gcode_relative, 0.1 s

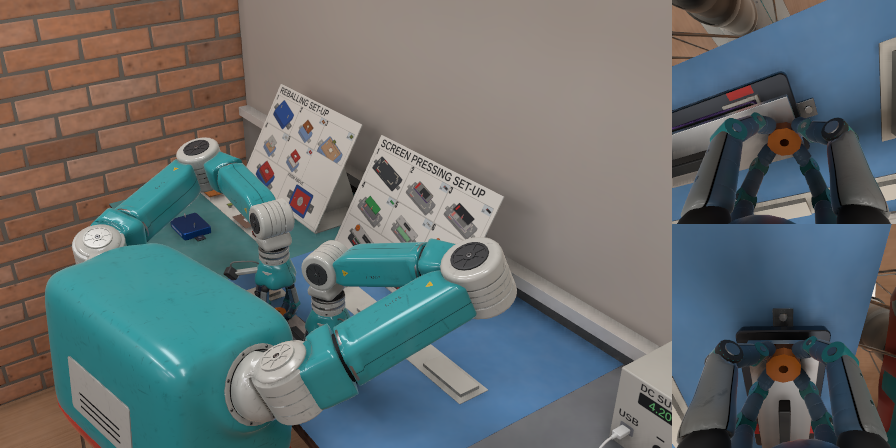R 269 -138 52, -1 0 -100, -53 85 0, 26, tips 0 -20 122, 20 0 122, 0 19 122, -19 0 122. L 313 57 57, 0 0 -100, -23 97 0, 25, tips 0 19 124, 20 0 123, 0 -19 123, -21 0 123. Base. Camera -498 -955 938, 62 63 -47, 71 -71 -3

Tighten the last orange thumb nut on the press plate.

T1 G91 G1 X0.3 Y-0.4 Z0.7 A0.0 B0.0 C6.0 S27.3
T1 M100 (thumb) 0.0 -3.2 0.7
T1 M100 (index) 3.7 0.0 1.1
T1 M100 (middle) 0.0 3.7 1.1
T1 M100 (ring) -3.7 0.0 1.1
T2 G91 G1 X0.3 Y0.4 Z0.1 A0.1 B0.1 C6.7 S26.6
T2 M100 (thumb) 0.0 3.2 1.1
T2 M100 (index) 3.7 0.0 1.1
T2 M100 (middle) 0.0 -3.7 1.1
T2 M100 (ring) -4.2 0.0 1.1
